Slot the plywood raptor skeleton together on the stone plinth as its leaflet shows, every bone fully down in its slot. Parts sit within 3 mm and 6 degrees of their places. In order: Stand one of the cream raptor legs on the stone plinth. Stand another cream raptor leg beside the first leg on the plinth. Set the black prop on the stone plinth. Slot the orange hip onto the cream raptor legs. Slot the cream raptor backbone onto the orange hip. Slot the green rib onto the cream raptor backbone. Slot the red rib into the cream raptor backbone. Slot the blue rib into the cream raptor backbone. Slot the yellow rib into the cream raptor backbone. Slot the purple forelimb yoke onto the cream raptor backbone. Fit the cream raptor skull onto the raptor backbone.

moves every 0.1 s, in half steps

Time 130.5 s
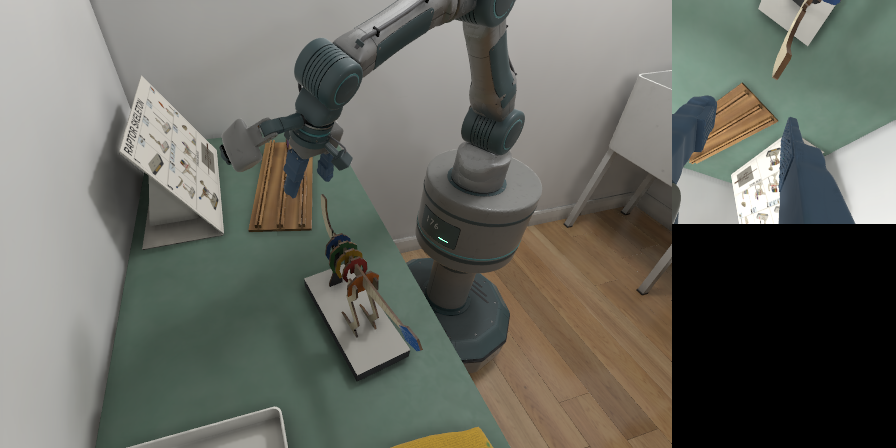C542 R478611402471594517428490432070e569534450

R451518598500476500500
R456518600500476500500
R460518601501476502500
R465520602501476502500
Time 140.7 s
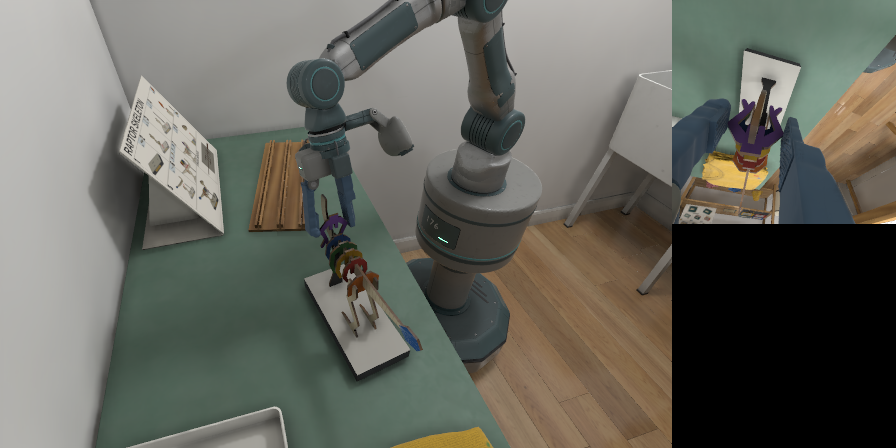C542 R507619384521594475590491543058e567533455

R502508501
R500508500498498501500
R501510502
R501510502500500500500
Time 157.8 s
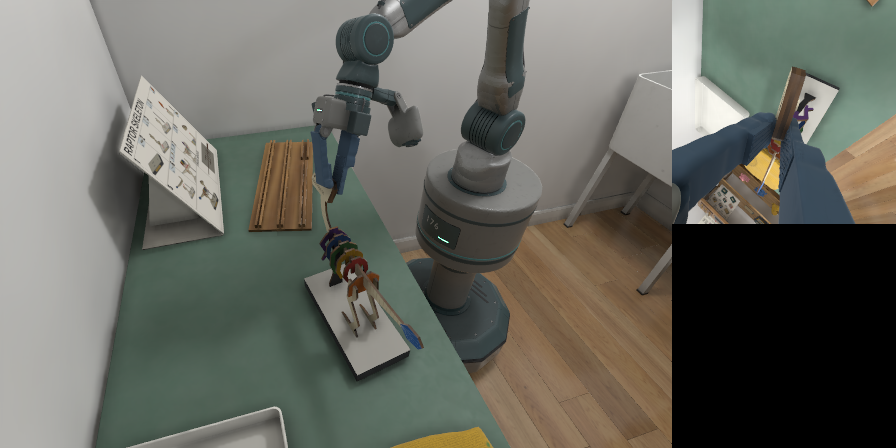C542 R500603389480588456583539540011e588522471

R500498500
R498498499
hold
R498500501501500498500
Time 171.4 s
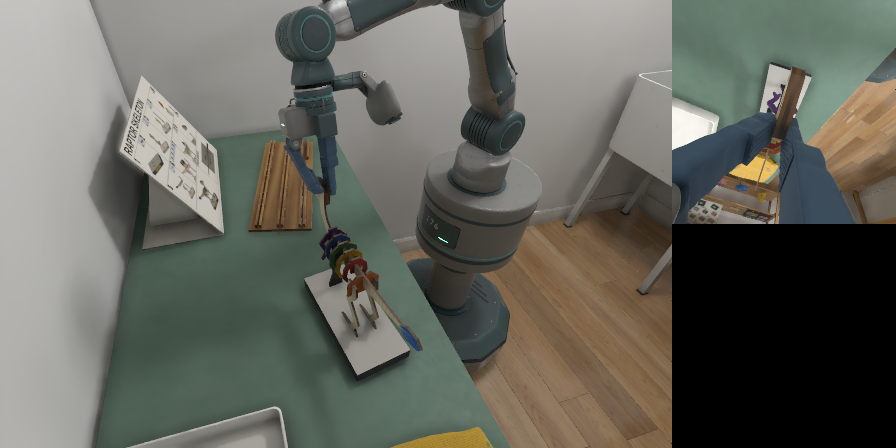C542 R497603388513595473590500543011e568531459

R504500501502500493500
hold
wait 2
R502498501
R503502503
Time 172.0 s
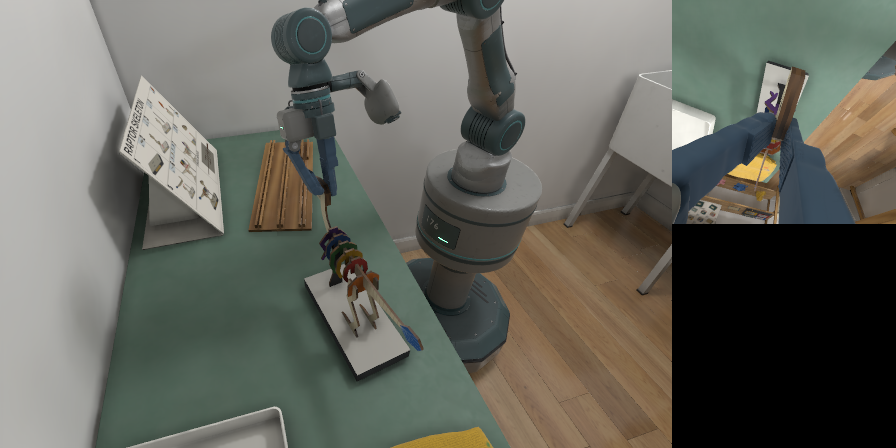C542 R498603388515595473590498543011e567532458

R503506503
R503508503
R502508501
R501508502
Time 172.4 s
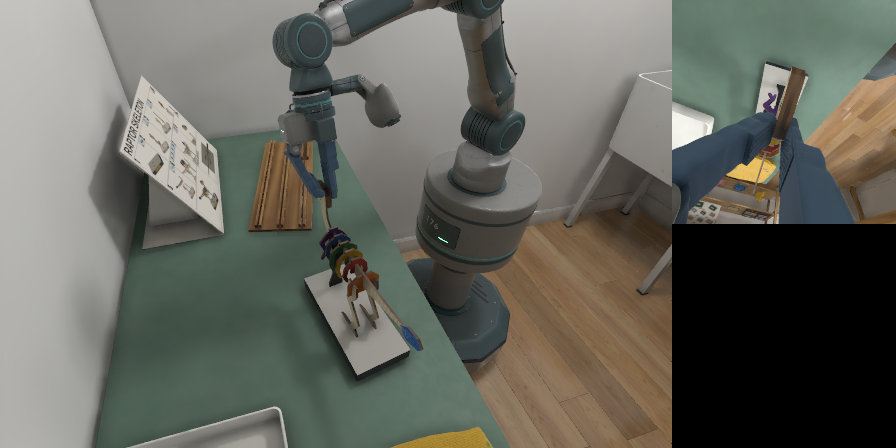C542 R498605388515595473590498543011e567532458

R501508502
R502506501
R502504501
hold
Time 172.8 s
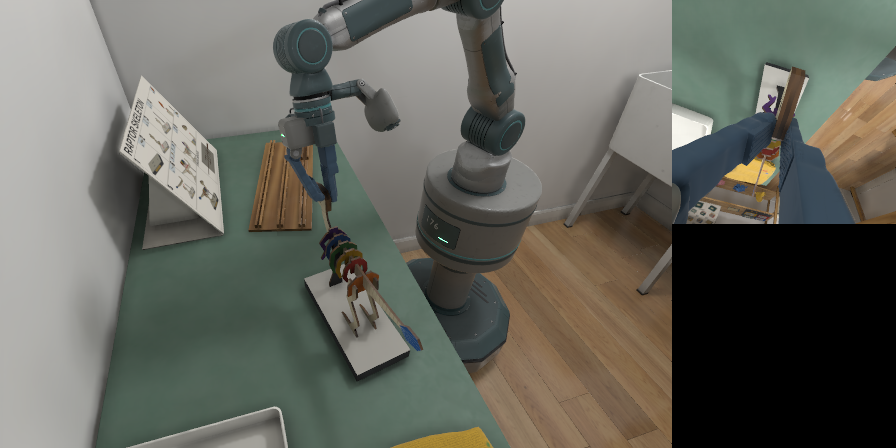C542 R498607388515595473590498543011e567532458

hold
hold
R502498501500500500510
hold
hold
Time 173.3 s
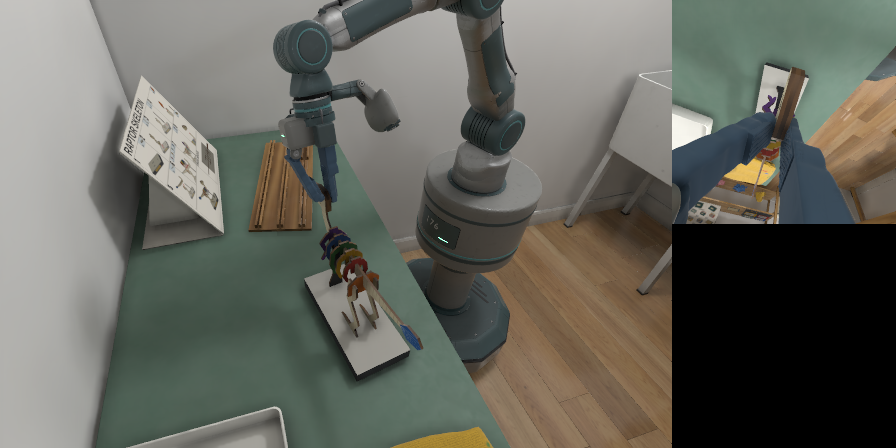C542 R498607388515595473590498543017e566532458

hold
hold
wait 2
R504490501
R505480503
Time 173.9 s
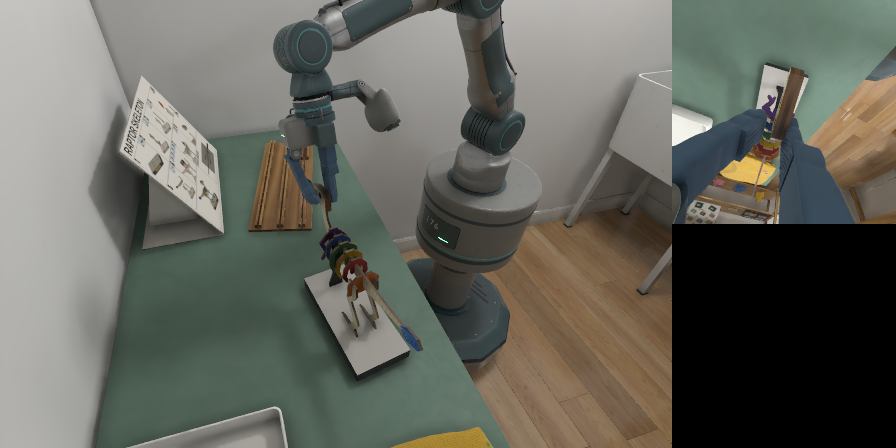C542 R498607388515595473590498543021e567532458

R505462503
R505448503500500500529
R507432502500508500500
R513424503500518500500
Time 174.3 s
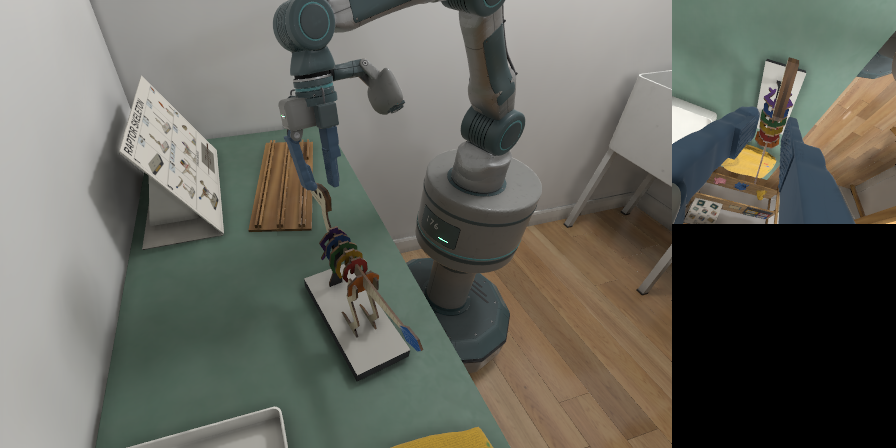C542 R499597389515595473591498541040e568531459

R533428506499524502500
R550442510499528502500
R559458511499528502500
R557472514499526502500
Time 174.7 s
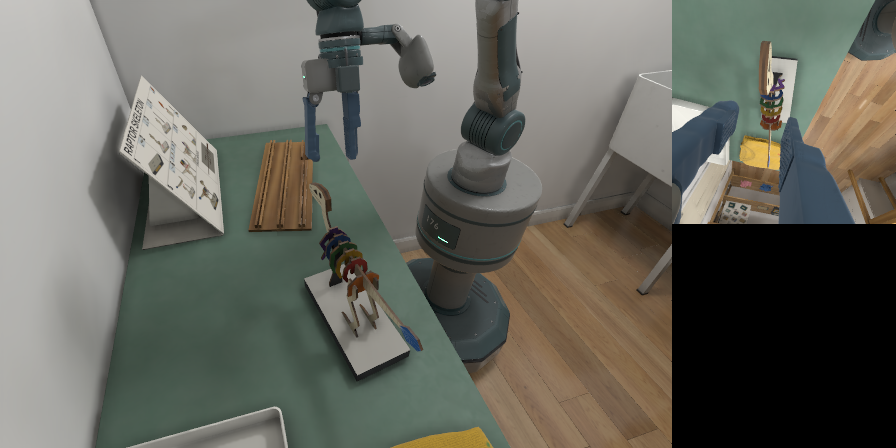C542 R508584390507595470597500523050e580525465

R553488511500520500500
R544496509500514500500
R524506506500508500500
R514508505500504500500
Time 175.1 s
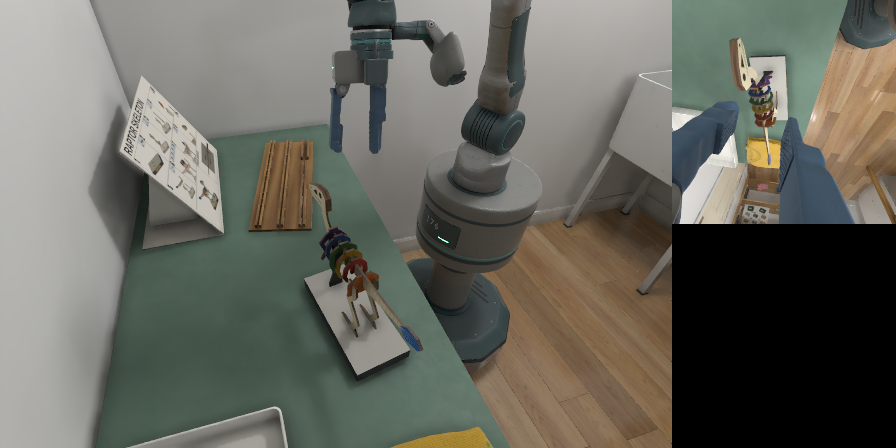C542 R516584392503595469599501511050e589521470

R505506503500502500500
R502500501
hold
hold
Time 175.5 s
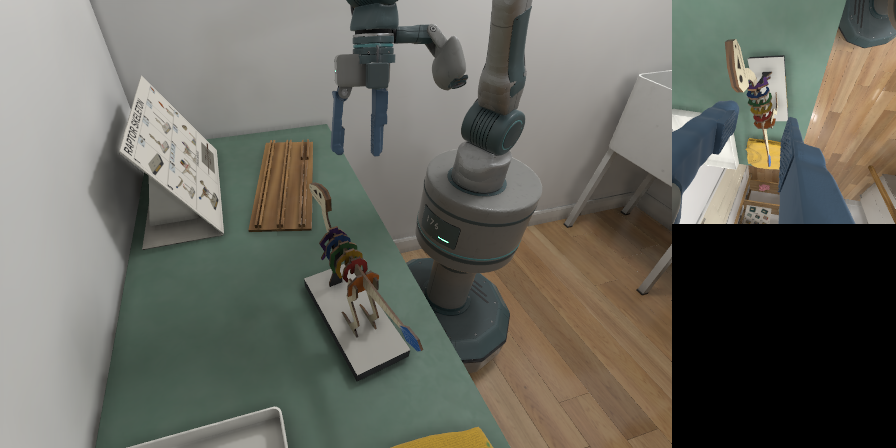C542 R517585392503595469599501510050e590521471

hold
hold
hold
hold
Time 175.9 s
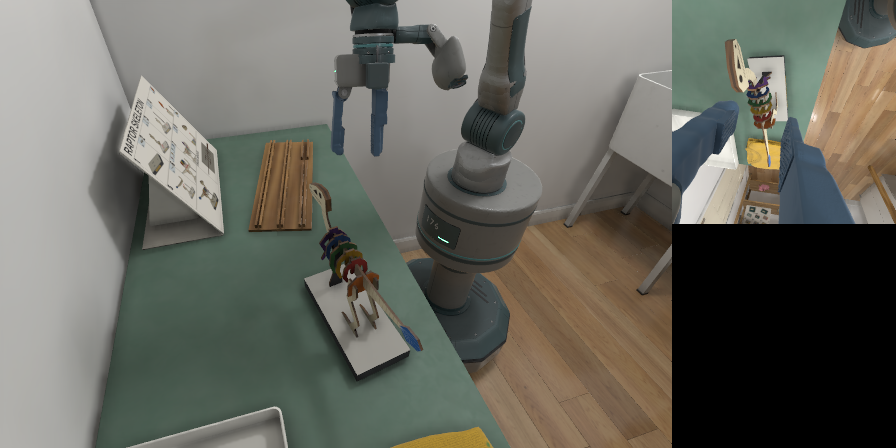C542 R517585392503595469599501510050e589521471

hold
hold
hold
hold
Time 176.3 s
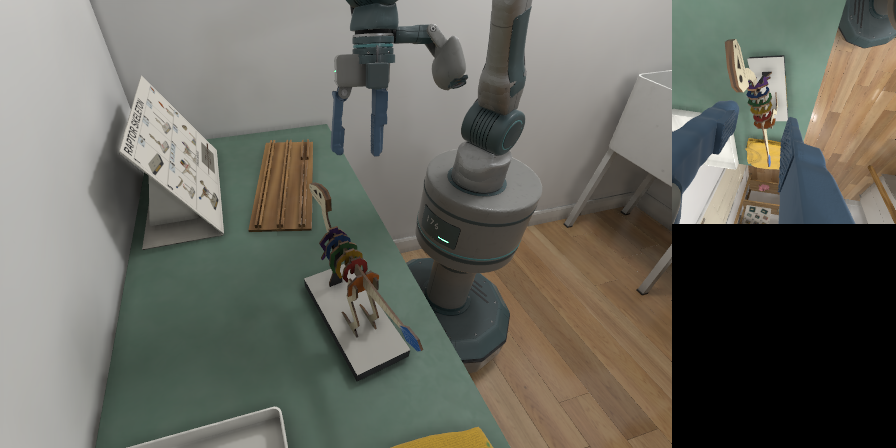C542 R517585392503595469599501510050e589521471

done
